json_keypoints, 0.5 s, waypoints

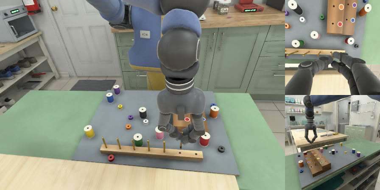R 768 250 125, -7 7 -99, -17 98 8, 0, tips 0 -10 176, 15 9 178, -15 6 176. Camera 1080 272 509, -73 -30 -61, -32 94 -9
{"arm": {"points": [776.9, 242.0, 244.1, 770.1, 240.6, 123.9, 766.6, 260.2, 125.5], "thumb": [0.0, -9.6, 175.5], "index": [15.2, 9.4, 177.9], "middle": [-15.2, 5.9, 176.3]}}

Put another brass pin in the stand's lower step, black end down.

{"arm": {"points": [581.4, 267.2, 271.9, 574.3, 265.6, 151.7, 570.9, 285.2, 153.3], "thumb": [0.0, -6.6, 174.4], "index": [15.2, 5.4, 176.4], "middle": [-15.2, 5.4, 176.0]}}
